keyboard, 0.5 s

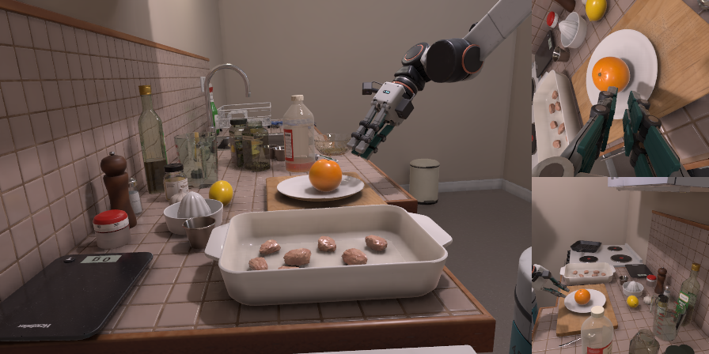R 213 173 886, -64 71 -28, 52 67 53, 17. Camera 291, -2 25 97, 100 7 0

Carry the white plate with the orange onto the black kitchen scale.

> d17 f46 w7 k12 e13 j4
